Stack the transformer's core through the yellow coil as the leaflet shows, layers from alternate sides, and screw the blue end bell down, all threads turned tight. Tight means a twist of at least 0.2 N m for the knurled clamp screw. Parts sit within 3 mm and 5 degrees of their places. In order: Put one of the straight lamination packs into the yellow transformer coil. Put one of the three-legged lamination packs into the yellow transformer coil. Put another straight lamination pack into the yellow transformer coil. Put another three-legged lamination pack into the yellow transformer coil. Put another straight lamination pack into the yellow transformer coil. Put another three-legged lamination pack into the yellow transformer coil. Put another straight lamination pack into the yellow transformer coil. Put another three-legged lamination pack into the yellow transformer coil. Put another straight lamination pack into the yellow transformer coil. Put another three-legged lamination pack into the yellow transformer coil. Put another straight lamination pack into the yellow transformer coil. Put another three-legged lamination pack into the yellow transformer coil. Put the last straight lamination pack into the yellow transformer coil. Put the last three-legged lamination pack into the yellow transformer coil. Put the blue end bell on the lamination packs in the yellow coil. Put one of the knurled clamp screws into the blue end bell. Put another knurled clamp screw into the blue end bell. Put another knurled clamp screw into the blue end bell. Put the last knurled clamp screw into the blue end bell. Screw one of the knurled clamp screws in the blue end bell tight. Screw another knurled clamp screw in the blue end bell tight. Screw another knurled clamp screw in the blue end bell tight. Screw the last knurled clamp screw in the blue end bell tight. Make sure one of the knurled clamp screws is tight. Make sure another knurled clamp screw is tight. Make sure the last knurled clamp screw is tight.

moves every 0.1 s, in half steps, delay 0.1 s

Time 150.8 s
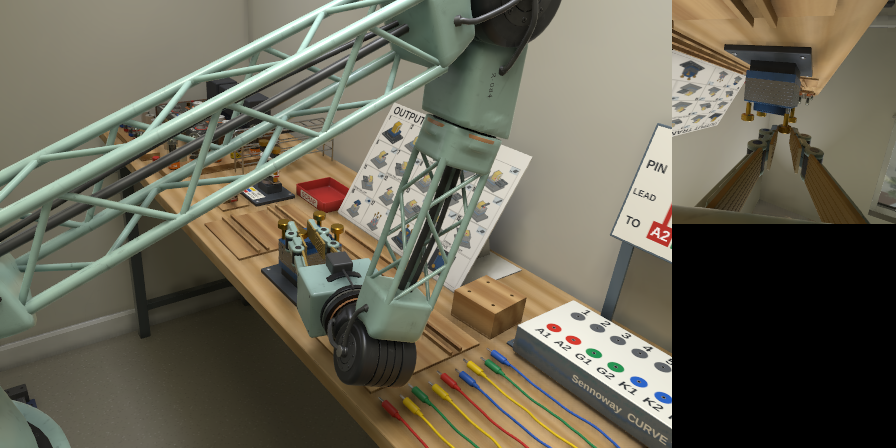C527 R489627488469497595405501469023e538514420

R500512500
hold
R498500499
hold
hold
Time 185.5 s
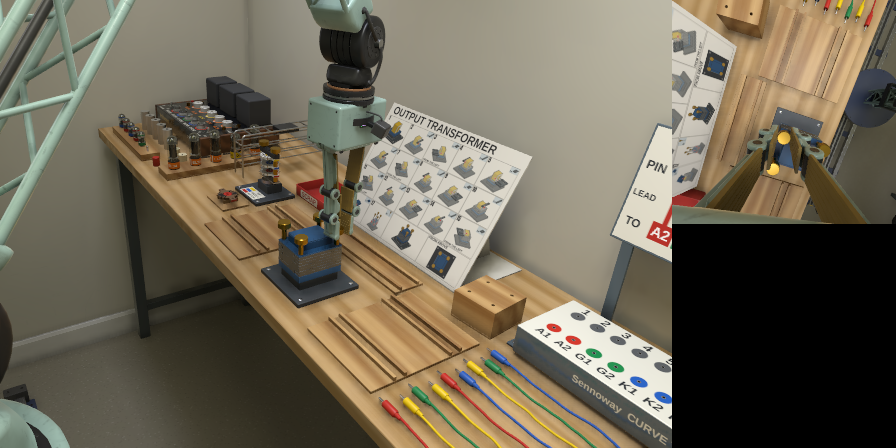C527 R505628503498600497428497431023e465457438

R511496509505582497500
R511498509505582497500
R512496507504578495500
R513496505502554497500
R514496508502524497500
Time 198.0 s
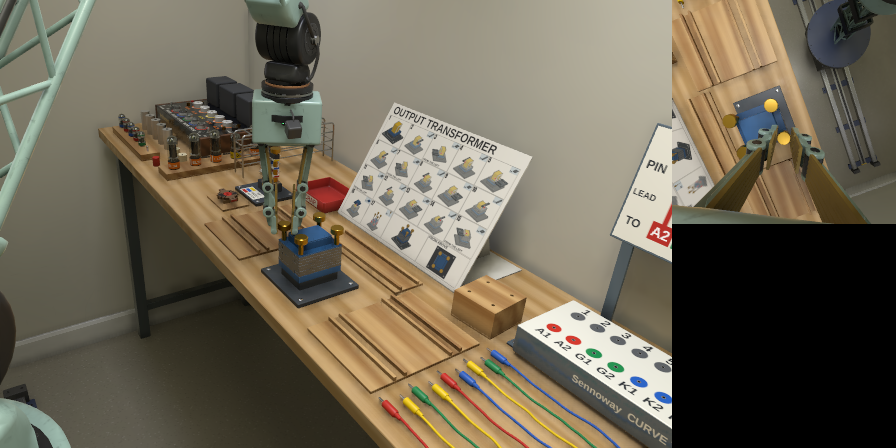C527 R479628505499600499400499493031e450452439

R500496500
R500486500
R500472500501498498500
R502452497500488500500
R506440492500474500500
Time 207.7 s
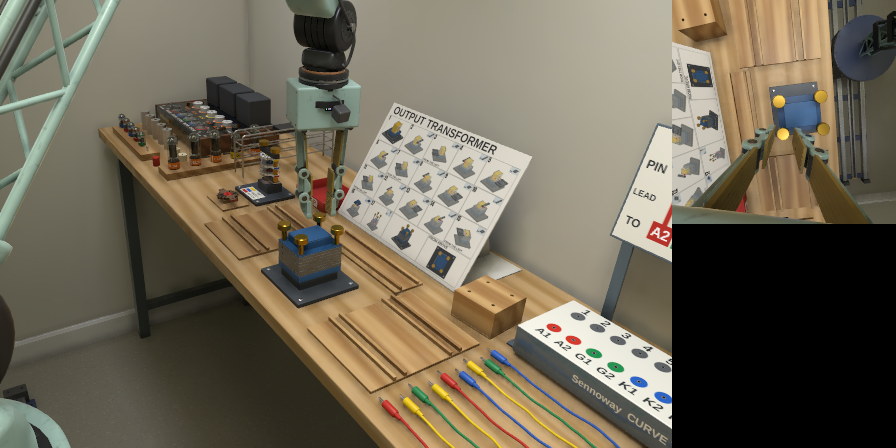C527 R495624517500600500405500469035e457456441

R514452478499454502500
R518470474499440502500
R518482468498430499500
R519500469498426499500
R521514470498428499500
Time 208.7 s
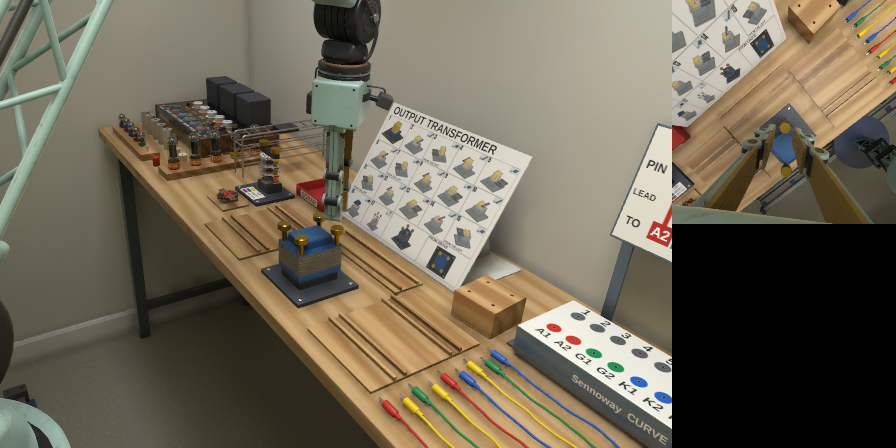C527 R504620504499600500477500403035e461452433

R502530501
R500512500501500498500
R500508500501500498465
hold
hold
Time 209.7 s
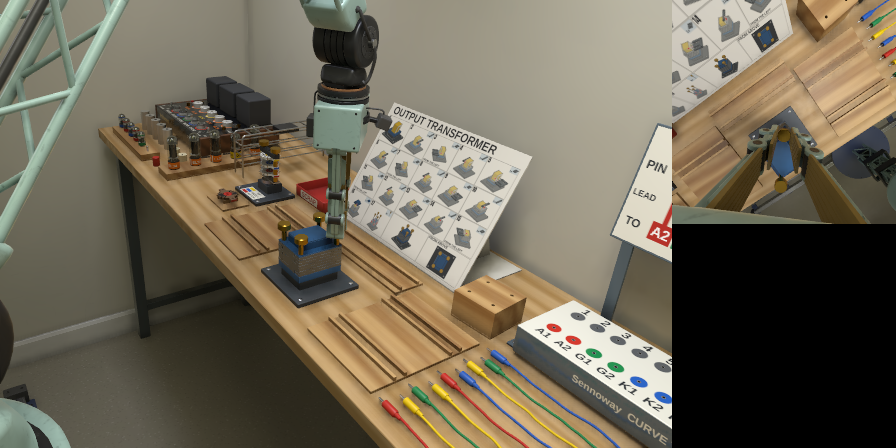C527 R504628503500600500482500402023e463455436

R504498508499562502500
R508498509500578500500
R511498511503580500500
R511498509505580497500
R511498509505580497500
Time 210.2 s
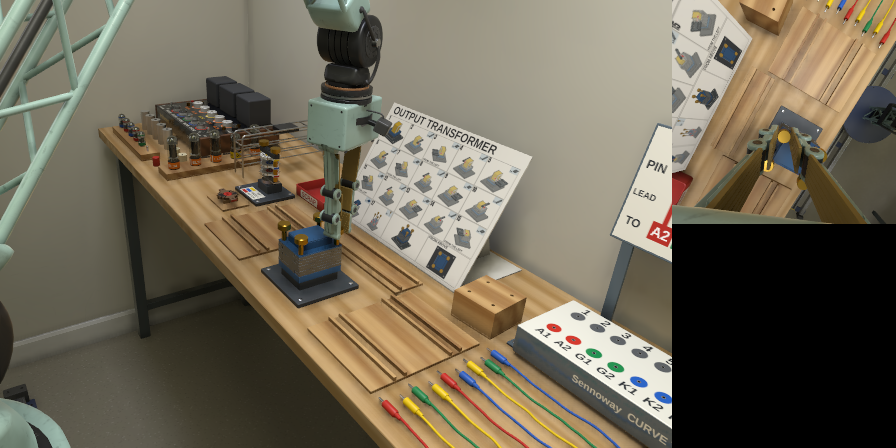C527 R505628503499600498437497423024e464456438

R511498509502582497500
R512496507502576497500
R513496510504548495500
R513496510504520495500
hold
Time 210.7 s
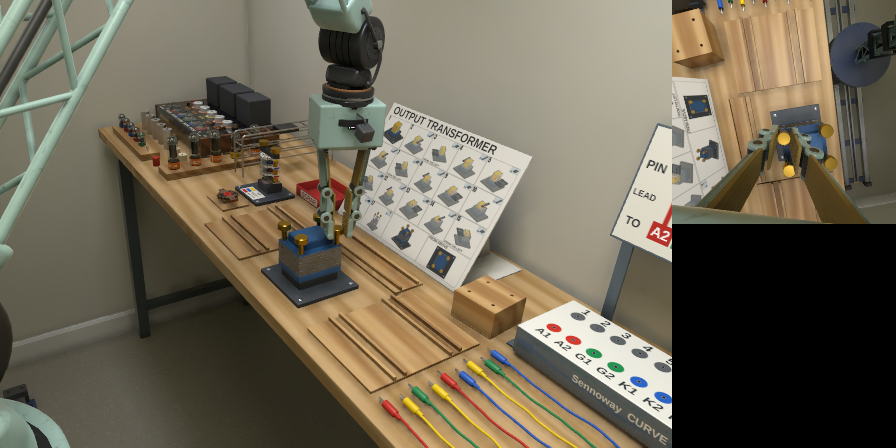C527 R505628503498600498403498474023e465456437

hold
R504496508505502497500
R495496506505502497512
R495496506
hold
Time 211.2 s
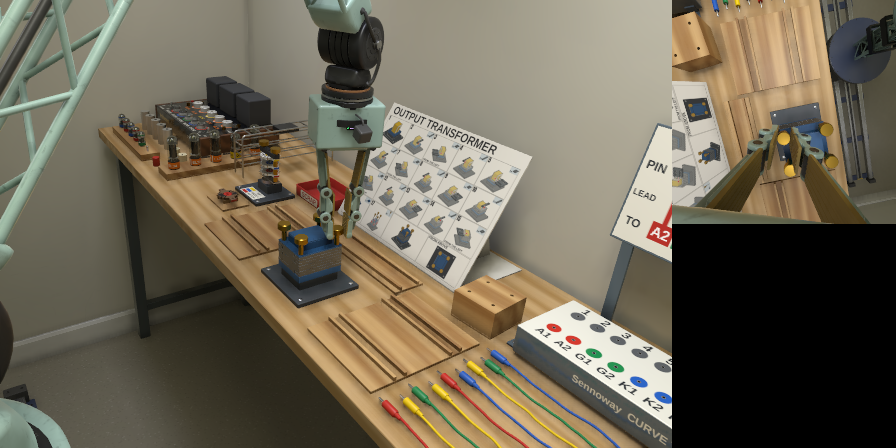C527 R505628503499600499403498477025e464456436

hold
R500498500
R498486499
R498472499500498500500
R492452501500488500500
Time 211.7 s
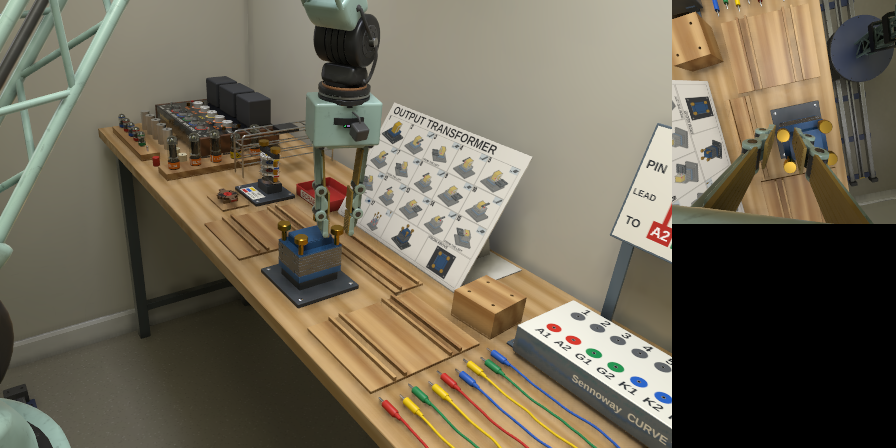C527 R504627503500600500403500477035e463454436

R483442502500476500500
R470442502500458500500
R462456503498444499500
R452472506497430500500
R445486508499422502500
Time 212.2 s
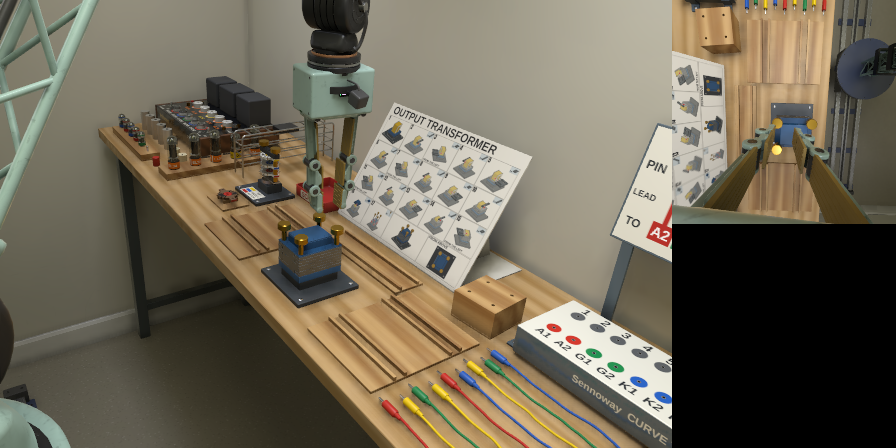C527 R498613504501600501413501450035e456447429

R445500505499420502500
R445510505499420502500
R449524506499426502500
R455538505499436502500
R465552503500450503500
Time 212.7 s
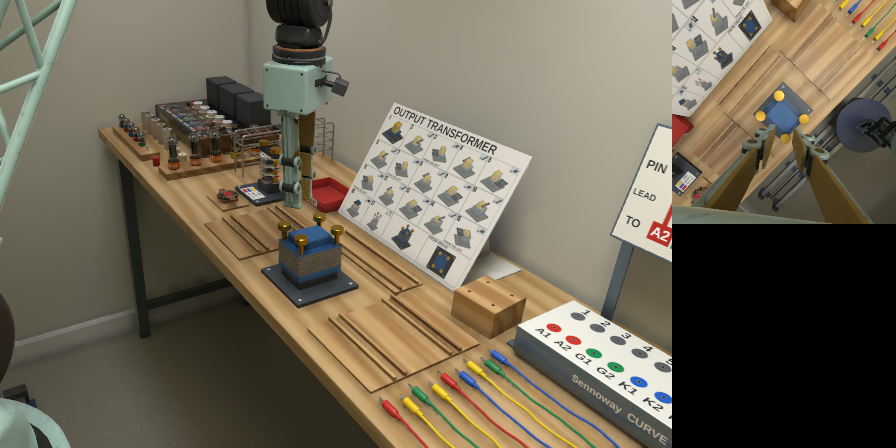C527 R484614505501600500469500405035e448445430

R478558503500466503500
R490552500500484503500
R497534500
R500516500
R500508500501500498465
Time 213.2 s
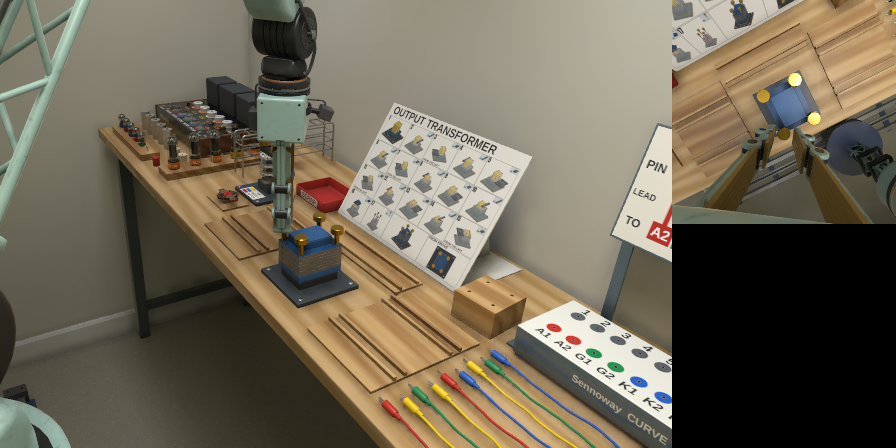C527 R478627506500600499496499400035e449451438

hold
hold
hold
hold
hold
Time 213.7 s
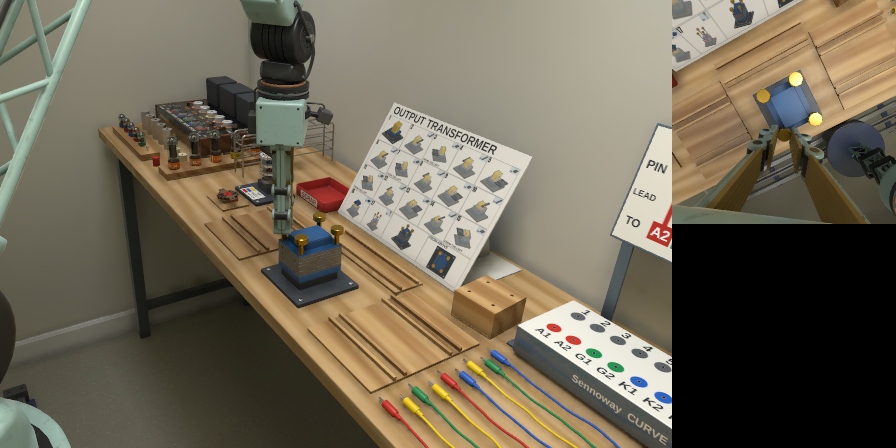C527 R478628506500600500496500400023e449451438

R501498498499506502500
R502498504499534502500
R504498508500564500500
R507498511501578498500
R510498513504580498500
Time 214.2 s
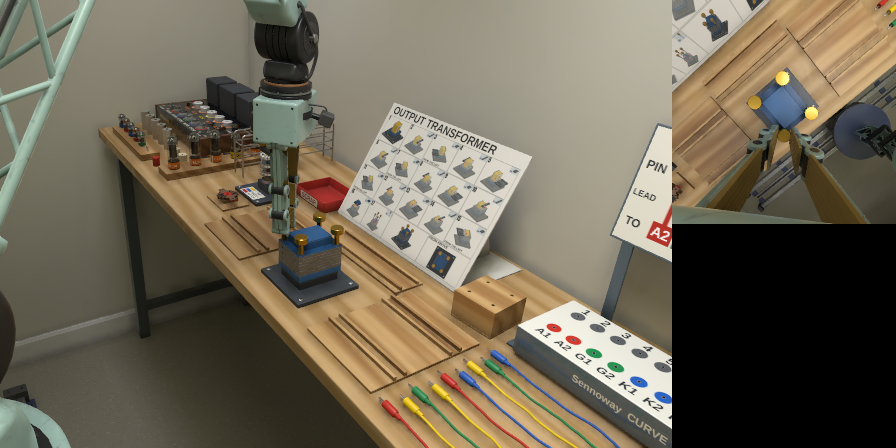C527 R479628506499600498473498404023e449452439

R511496511504580498500
R510496510504580498500
R510496510505582497500
R510496510505576497500
R509496512504550495500
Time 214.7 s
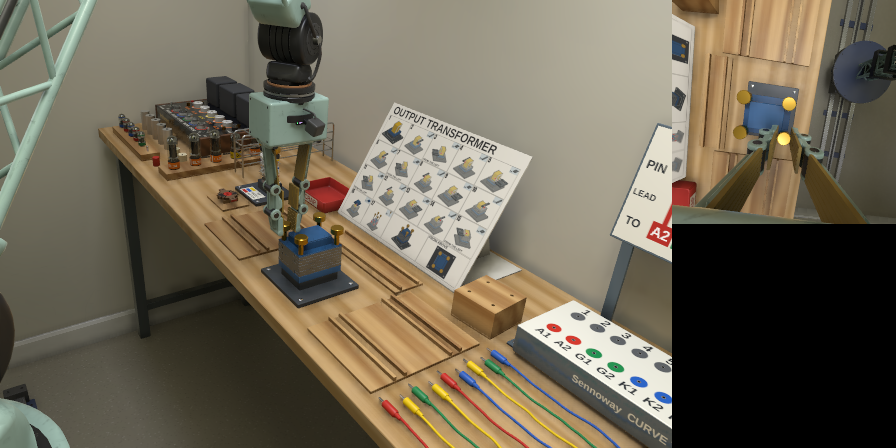C527 R479628505498600498417497445023e451452439

R510496513
hold
hold
R503496510
R495496506505502497512
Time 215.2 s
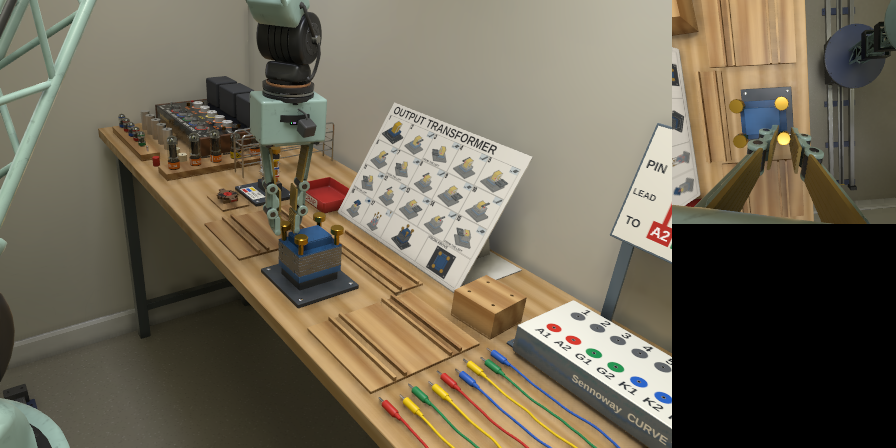C527 R479628505499600498407498464023e450452439

R493496505
hold
hold
R500498500
R500486500
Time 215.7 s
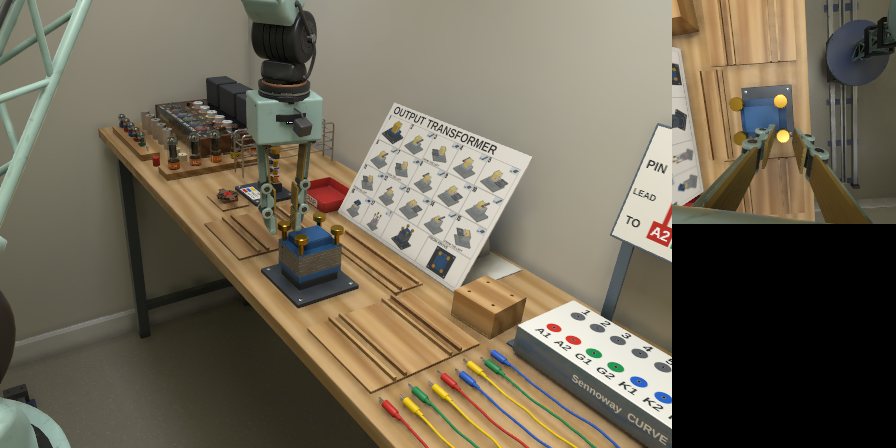C527 R478628506500600500407500464035e449451438

R500472500500500500535
R500448500
R500426500
R500400500
R500390500
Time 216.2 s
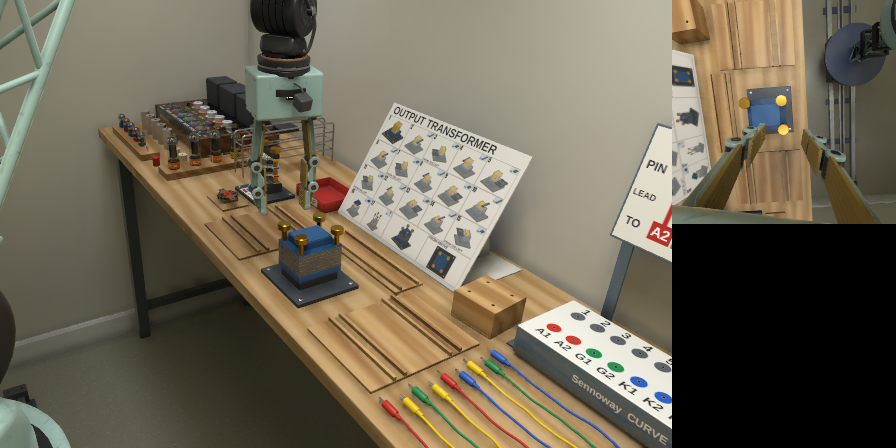C527 R478614506500600500407500464070e446446432

R500396500499500502500
R500412500
R502440501
R500462500
R500482500
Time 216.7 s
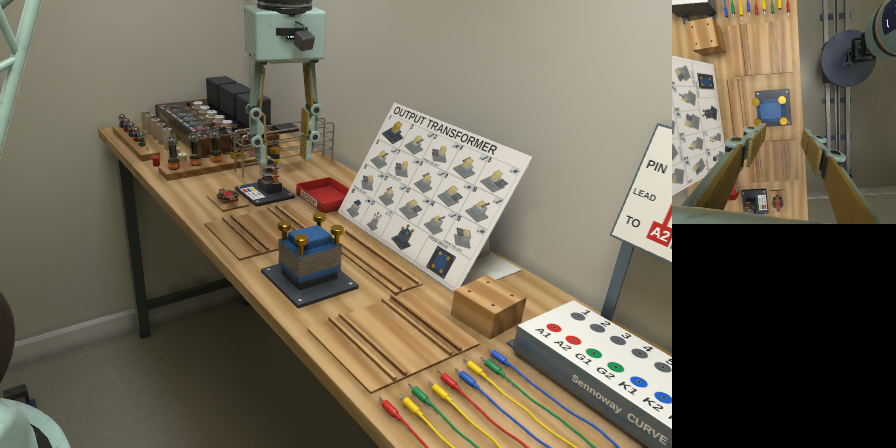C527 R478592506500600501407500464070e440437419

hold
hold
hold
hold
hold
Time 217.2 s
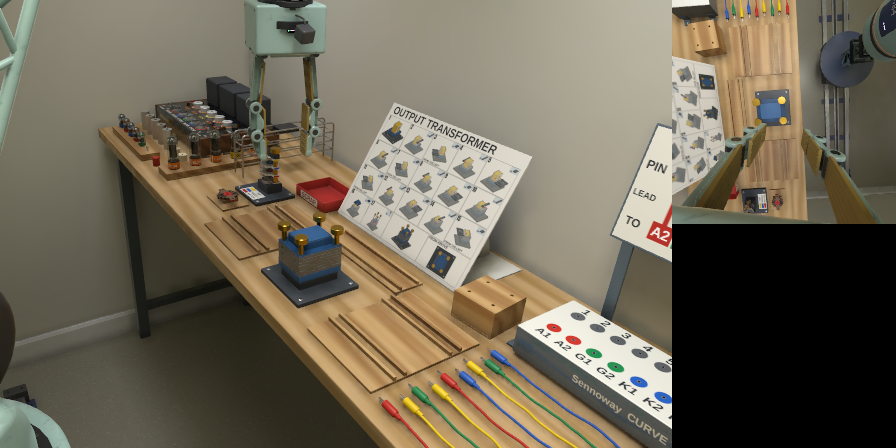C527 R478590506500600500407500464070e440437418

hold
hold
hold
hold
hold
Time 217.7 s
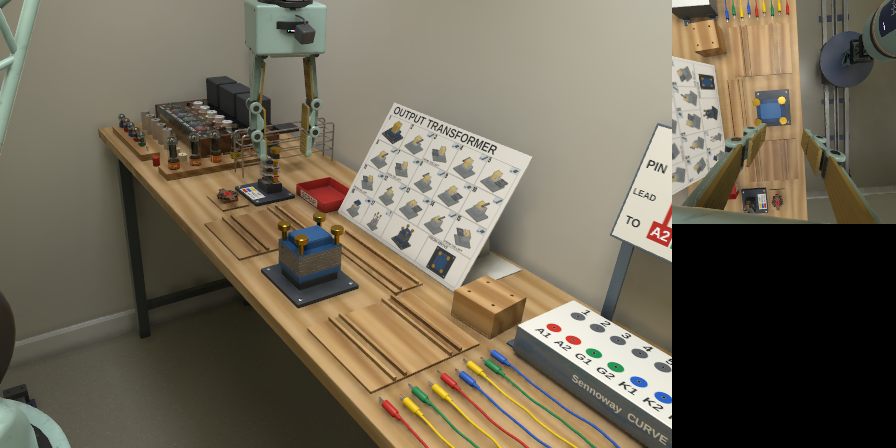C527 R478590506500600500407500464070e440437418

done
